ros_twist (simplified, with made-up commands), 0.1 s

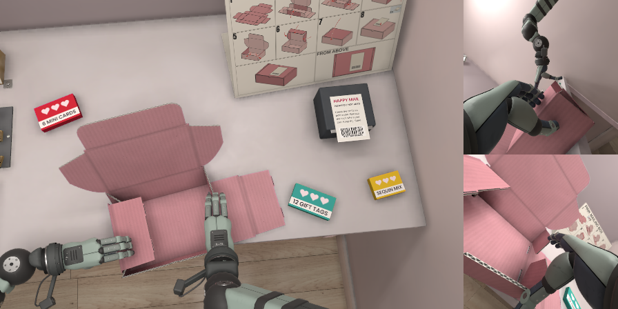R 535 -95 864, 19 1 -98, 98 2 19, 81, tips 12 -31 89, 18 110 90, 4 110 91, -11 111 87. L 492 108 872, 11 -65 -76, -11 75 -65, 46, tips 13 -9 104, 17 -69 105, 3 -67 105, -10 -70 102. Base. Camera 453 -122 1785, 26 -2 -97, -6 -100 1

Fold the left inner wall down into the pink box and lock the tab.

right_twist: {linear: {x: -0.005, y: 0.004, z: -0.011}, angular: {x: 0.01, y: 0.17, z: 0.01}}
right_gripper: {position: 0.081}
right_thumb: {thumb_x: 0.000, thumb_y: 0.000, thumb_z: 0.000}
right_index: {index_x: 0.000, index_y: -0.023, index_z: 0.014}
right_middle: {middle_x: -0.001, middle_y: -0.011, middle_z: 0.010}
right_ring: {ring_x: 0.000, ring_y: -0.015, ring_z: 0.015}
left_twist: {linear: {x: 0.000, y: 0.000, z: 0.000}, angular: {x: 0.00, y: 0.00, z: 0.00}}
left_gripper: {position: 0.045}
left_thumb: {thumb_x: 0.000, thumb_y: 0.000, thumb_z: 0.000}
left_index: {index_x: 0.000, index_y: 0.000, index_z: 0.000}
left_middle: {middle_x: 0.003, middle_y: -0.012, middle_z: 0.001}
left_ring: {ring_x: 0.000, ring_y: 0.000, ring_z: 0.000}
cmd_vel: {linear: {x: 0.000, y: 0.000}, angular: {z: 0.00}}
